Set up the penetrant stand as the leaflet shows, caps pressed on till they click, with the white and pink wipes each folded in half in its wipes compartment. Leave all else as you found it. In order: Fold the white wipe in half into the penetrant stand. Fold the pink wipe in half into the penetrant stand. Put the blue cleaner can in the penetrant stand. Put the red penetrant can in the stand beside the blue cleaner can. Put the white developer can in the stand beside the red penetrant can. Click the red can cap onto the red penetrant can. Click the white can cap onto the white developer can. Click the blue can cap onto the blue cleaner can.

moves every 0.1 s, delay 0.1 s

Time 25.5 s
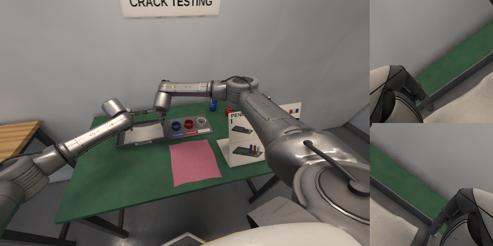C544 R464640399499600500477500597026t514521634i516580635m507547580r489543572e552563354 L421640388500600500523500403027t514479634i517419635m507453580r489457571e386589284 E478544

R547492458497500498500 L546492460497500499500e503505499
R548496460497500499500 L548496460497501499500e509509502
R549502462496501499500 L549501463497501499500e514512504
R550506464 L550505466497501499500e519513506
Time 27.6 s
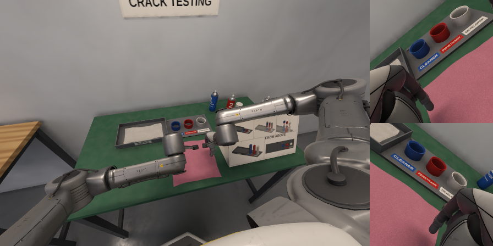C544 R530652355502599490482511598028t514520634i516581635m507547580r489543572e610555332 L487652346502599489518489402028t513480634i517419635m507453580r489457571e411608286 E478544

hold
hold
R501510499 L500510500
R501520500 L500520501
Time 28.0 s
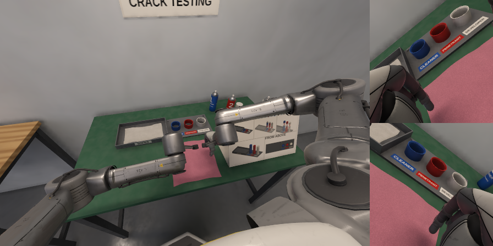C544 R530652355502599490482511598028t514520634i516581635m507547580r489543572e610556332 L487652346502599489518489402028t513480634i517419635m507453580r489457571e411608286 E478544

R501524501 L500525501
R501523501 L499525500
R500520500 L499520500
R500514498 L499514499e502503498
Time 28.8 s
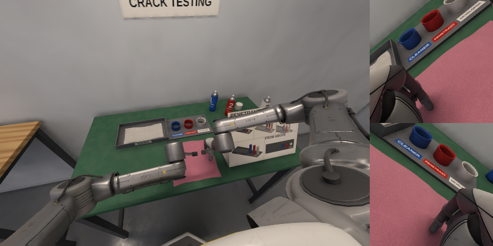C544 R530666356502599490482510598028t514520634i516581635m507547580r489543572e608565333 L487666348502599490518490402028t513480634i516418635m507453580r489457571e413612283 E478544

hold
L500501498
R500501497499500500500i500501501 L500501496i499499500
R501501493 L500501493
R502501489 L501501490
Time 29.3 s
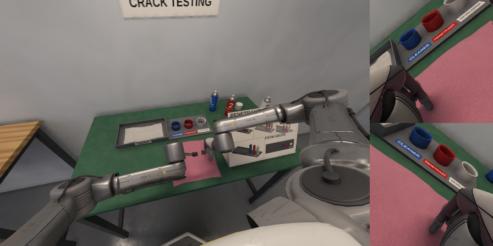C544 R530666356502599490482510598028t514520634i516582635m507547580r489543572e608565333 L487666347502599490518490402029t513480634i516417635m507453580r489457571e413613283 E478544

R502501486i500499500 L501501487i500502500
R502502485i500495500 L501501486i501504500
R502502485i500493500 L501502486i501506500
R502502487i501492500 L501502488i501507500
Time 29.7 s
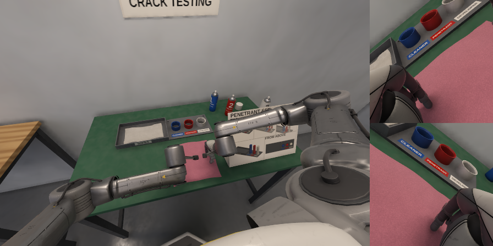C544 R531665352501600491482509598031t514520634i515587636m507547580r489543572e609565332 L488666343502600490518490402031t513481634i515414635m507453580r489457571e412614281 E478544

R502502491i501490499 L501502491i501508500
Ri501490499 Li501509500
Ri501490499 Li501510499
Ri501492499 Li501511499
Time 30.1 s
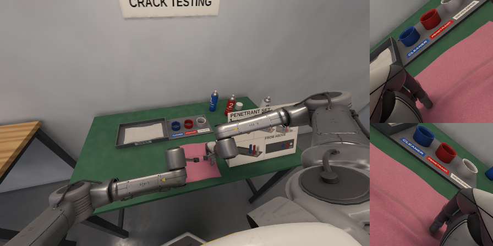C544 R532665349501600491482510598029t514520634i516583636m507547580r489543572e610565331 L488666341502600491518491402031t513481634i516414636m507453580r489457571e412615280 E478544

hold
L500501497i501508499
hold
Ri501497500
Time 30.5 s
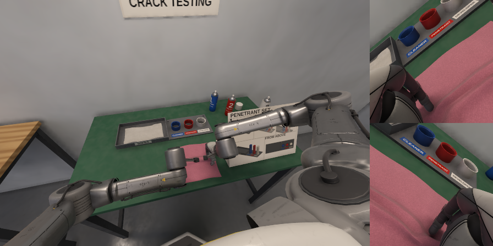C544 R532666349501600490482510598026t514520634i516579635m507547580r489543572e610565331 L488666341502600490518490402027t513481634i516421635m507453580r489457571e412615280 E478544

Li501504500
Ri501498500 Li501503500
R500500499496500499500i501499500 L499500500496500499500i501502500
R499499501493500499500i500499500 L499499501493500499500i501501500
R498499503491500498500i500499500 L499499504492500499500
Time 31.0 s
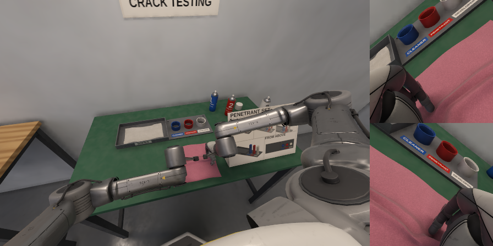C544 R532665350502599488482512598027t514520634i517579635m507547580r489543572e609565332 L488666341502599488518488402027t513480634i517422635m507453580r489457571e412615281 E478544

R498499506492500498500i500501500 L499499506492500498500i500499501
R498499508495500499500 L498499508i500497501e502492508
R497499509i500505501 L498499509i499494501
R497499509i499506501 L497499510i499493501
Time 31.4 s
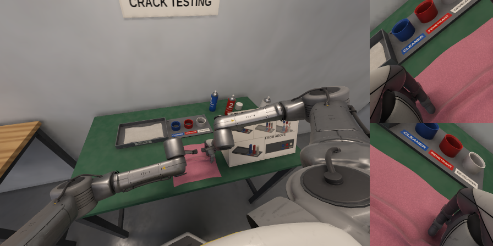C544 R531665352504598478482522596025t514520634i517576635m507547580r489543572e607563334 L488665344504598478518478404025t513480634i517425635m507453580r489457571e413612284 E478544

R498499510i499507501 L497499509500500500500i499491501
R498500509i499508501 L498500509i499491501
R498500509i499508501 L498500509i499490501
R498500508i499509501 L498500507
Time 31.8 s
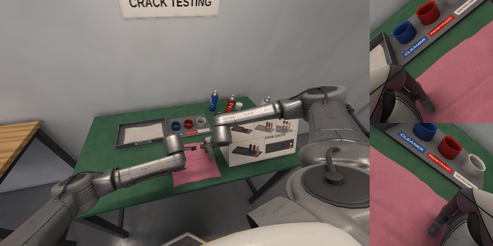C544 R530665356504597478482522596025t514520634i517577635m507547580r489543572e606562335 L487665348504598478518478404026t513480634i517423635m507453580r489457571e414611286 E478544

R498499506i499510501 L498500505i498490500
R499496503i499510501 L499497503i498489500
R500494500i499509501 L499494500
R500492496 L500492496i499494500
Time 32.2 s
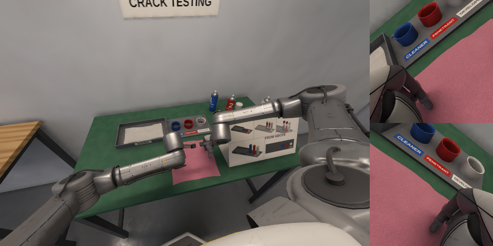C544 R530664359504597478482522596030t514520634i516586636m507547580r489543572e605562335 L487664350504598478518478404031t513480634i515414635m507453580r489457571e415610286 E478544

R500492494i500497500 L501492494i501504500
R500494495i501494499 L500495495i501506500
Li501506500
hold
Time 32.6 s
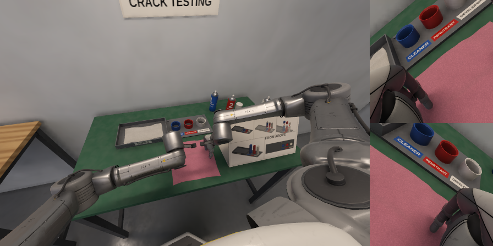C544 R530662357504598478482522596029t514520634i516583636m507547580r489543572e606560335 L487662349504598478518478404030t513481634i516416635m507453580r489457571e414609286 E478544

Ri500499500 L500499499i500502500
hold
Rt500498500 Lt500501500
R500500497502500501500t500502501i500497500 L499500497502500500500t500498500i500504500
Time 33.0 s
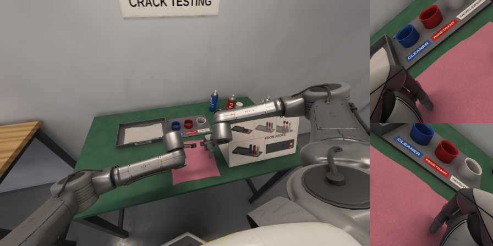C544 R530662357504597478482522596028t514520634i516582635m507547580r489543572e606560334 L487662349504598478518478404029t513481634i516418635m507453580r489457571e414609286 E478544

R500501495505500501500t501504501i500495500 L500501495505500501500t501495500i500505500
R500502494508500501500e501504499 L500502494508500502500t501495500
R500503494509500501500t500501500i500499500 L499504495508500502500t500499500i500502500
R499504496507500501500t500507499i500493499m500500499r500500499 L499505496506500501500t500494499i501507499m500500499r500500499
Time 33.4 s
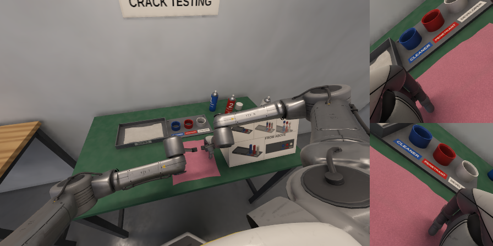C544 R530663356502599486482514597022t514523634i516577635m507547580r489543572e607561334 L487663348502599486518486403023t514477634i516423636m507453580r489457571e413611284 E478544

R499506498504500501500t501502500i500499500m499500500r500500499 L499505498504500500500t500499500i500501500m499500500r500500501
R499506499t500505499i500496499 L499506499502500500500t500497500i500503500r501500500
R499505499t500498500i500503500r500500501 L499506499t500501500i500497500m500500501r500500501
R500503498r500500501 L500503499t500501500i500498500
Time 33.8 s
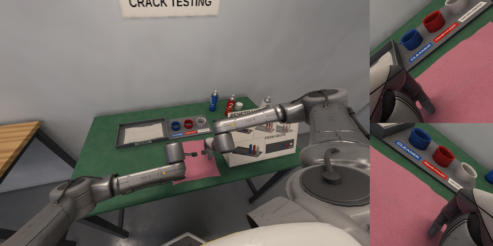C544 R530666356501600491482509598017t515527634i517574635m506546580r489543571e607564333 L487666348501600491518491402019t514474634i517425635m506453580r489457571e413613282 E478544

R500501497 L500501497
R500501496i499503501 L501501496
R500501495 L501501495e499499501
R501501493 L501501493i500499500
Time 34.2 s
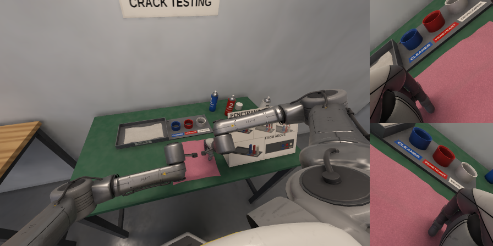C544 R530666356501600492482508598020t514525634i516576635m506547580r489543572e607565334 L487666347501600492518492402021t514475634i516423635m507453581r489457572e413614282 E478544

R502501491 L501501492
R502502489 L501502490i500502500
R503502488 L501502488i500505500
R503502487i501494500 L502502487i500507500
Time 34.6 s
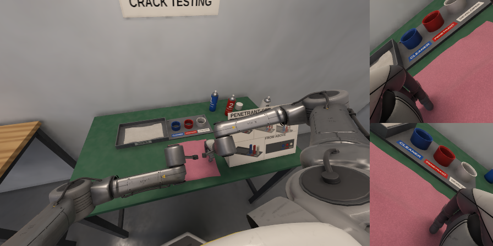C544 R531666353501600492482508598024t514525634i515583636m506547580r489543572e608565332 L488666344502600492518492402024t514475634i516417636m507453581r489457572e412614282 E478544

R502502488i501492499 L502502488499500500500i501509499
R501502490i501491499 L501502491i501510499
Ri501491499 L500502494i501511499
Ri501492499
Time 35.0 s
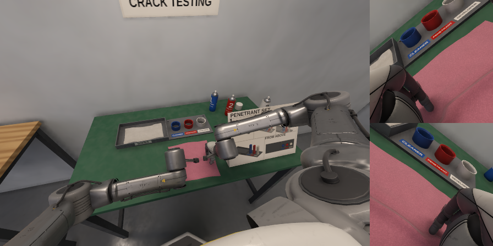C544 R531666350501600492482508598022t514524634i516580636m506546580r489543572e609566332 L488666341501600493518492402022t514476634i516421636m507453581r489457572e412615280 E478544

Ri501492499 Li501508499
Ri501492499
Li501507499
Ri500494500
